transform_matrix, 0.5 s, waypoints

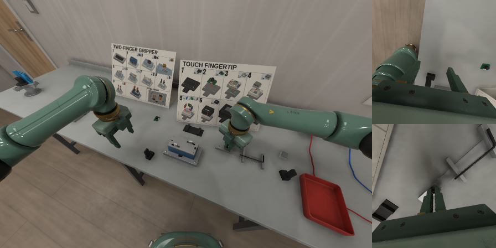R 463 -183 30, 1 0 -100, -80 -60 -1, 7. L 463 241 102, 0 0 -100, 92 -38 0, 66. Base. Head 0 48. Camera 173 0 503, 67 0 -75, 0 -100 0
right matrix: 0.603 -0.797 0.011 0.463 -0.797 -0.603 0.003 -0.183 0.004 -0.011 -1.000 0.030; gripper: 0.007
left matrix: 0.384 0.924 0.001 0.463 0.924 -0.384 0.001 0.241 0.001 0.001 -1.000 0.102; gripper: 0.066
base: 0.000 0.000 0.000
head: -0.001 0.840

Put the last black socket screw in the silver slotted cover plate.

right matrix: 0.604 -0.797 0.007 0.465 -0.797 -0.604 -0.005 -0.179 0.008 -0.002 -1.000 0.060; gripper: 0.000
left matrix: 0.376 0.927 -0.003 0.462 0.927 -0.376 -0.007 0.262 -0.008 0.000 -1.000 0.102
head: 0.000 0.841
